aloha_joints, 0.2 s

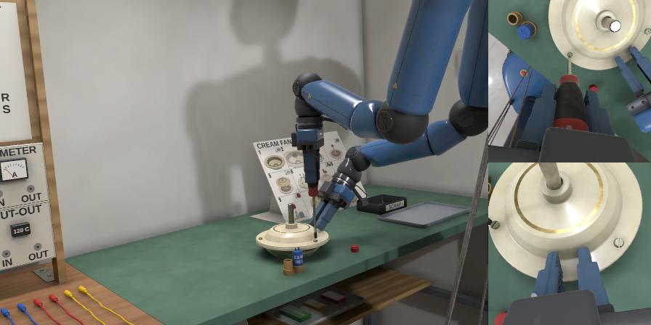R joints 4 3 73 43 -62 -80, 508 -111 64, 34 58 -74, 86 -51 0, 20. L joints -30 16 94 0 -110 43, 469 -9 216, 0 0 -100, 22 -98 0, 30. Torso joints 838. Base. Camera -80 1169 438, 53 -84 -14, -85 -53 -6
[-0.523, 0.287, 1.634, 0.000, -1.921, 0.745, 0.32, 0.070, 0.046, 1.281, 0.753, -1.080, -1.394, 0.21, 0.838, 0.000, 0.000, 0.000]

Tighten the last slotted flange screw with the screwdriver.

[-0.523, 0.285, 1.624, 0.000, -1.909, 0.702, 0.00, 0.067, 0.049, 1.269, 0.752, -1.071, -1.397, 0.21, 0.838, 0.000, 0.000, 0.000]
